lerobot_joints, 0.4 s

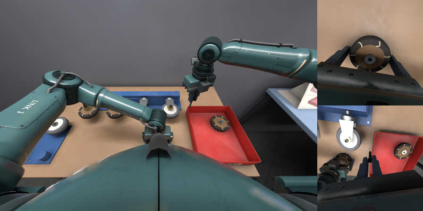R joints 94 41 -93 107 93 -89 -134, 438 -153 201, 0 0 -100, 33 -94 0, 12. L joints 80 13 -114 109 -109 69 102, 315 4 15, 0 0 -100, -1 100 0, 110. Torso joints 443. Base. Head 0 50. Camera 106 0 547, 64 0 -77, 0 -100 0
{"right_j1.pos": 94.0, "right_j2.pos": 41.1, "right_j3.pos": -92.9, "right_j4.pos": 106.9, "right_j5.pos": 92.8, "right_j6.pos": -89.0, "right_j7.pos": -133.8, "right_grip.pos": 11, "left_j1.pos": 80.1, "left_j2.pos": 12.9, "left_j3.pos": -114.2, "left_j4.pos": 108.7, "left_j5.pos": -108.9, "left_j6.pos": 68.7, "left_j7.pos": 102.0, "left_grip.pos": 100, "t1.pos": 443.1, "forward.pos": 0.0, "left.pos": 0.0, "turn_left.pos": 0.0, "pan.pos": 0.1, "tilt.pos": 49.9}

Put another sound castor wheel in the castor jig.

{"right_j1.pos": 94.0, "right_j2.pos": 41.1, "right_j3.pos": -92.9, "right_j4.pos": 106.9, "right_j5.pos": 92.8, "right_j6.pos": -89.0, "right_j7.pos": -133.8, "right_grip.pos": 0, "left_j1.pos": 83.1, "left_j2.pos": 14.2, "left_j3.pos": -111.6, "left_j4.pos": 112.0, "left_j5.pos": -105.8, "left_j6.pos": 71.2, "left_j7.pos": 102.2, "left_grip.pos": 100, "t1.pos": 443.1, "forward.pos": -0.1, "left.pos": 0.0, "turn_left.pos": 0.0, "pan.pos": 0.2, "tilt.pos": 49.9}
